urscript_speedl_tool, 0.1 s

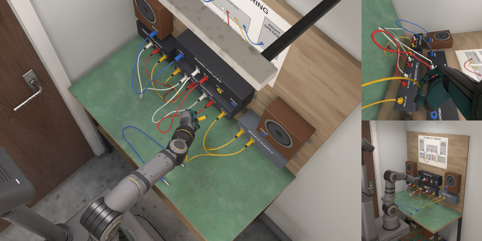R 56 1374 576, 57 76 32, -24 -22 95, 0, tips 13 31 91, 17 45 93, 6 38 53. Base. Camera 1593, 0 92 39, 100 0 0

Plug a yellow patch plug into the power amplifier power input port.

speedl(in_tool([-0.047, 0.052, 0.005, -0.46, 0.12, -0.43]), a=5)
rq_move(255)
set_thumb([0.000, 0.000, 0.000])
set_index([0.000, 0.000, 0.000])
set_middle([0.000, 0.000, 0.000])
set_base([0.000, 0.000, 0.00])
